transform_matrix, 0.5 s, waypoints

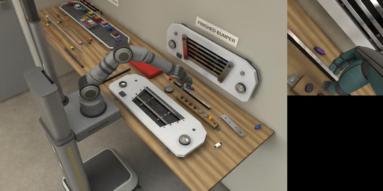R 570 -207 101, 0 1 -100, 100 1 0, 23, tips 12 22 104, 20 57 105, 5 57 105. Base. Camera -327 -948 1162, 44 56 -70, 79 -62 0
matrix: -0.010 1.000 -0.005 0.570 1.000 0.010 0.006 -0.207 0.006 -0.005 -1.000 0.101; gripper: 0.023; thumb: 0.012 0.022 0.104; index: 0.020 0.057 0.105; middle: 0.005 0.057 0.105
base: 0.000 0.000 0.000

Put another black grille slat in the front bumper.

matrix: -0.015 1.000 0.003 0.629 1.000 0.015 0.005 -0.209 0.005 0.003 -1.000 0.060
